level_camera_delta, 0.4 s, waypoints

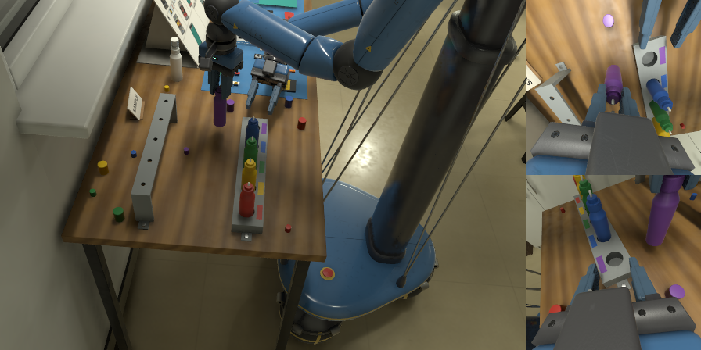R 58 823 992, -26 50 -83, -95 0 30, 50. L -45 745 950, 0 100 0, 87 0 -50, 24. Base. Camera 891, 6 74 67, 100 -8 0

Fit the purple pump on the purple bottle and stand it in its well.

R500500500 L521493497500420500476 B500500500
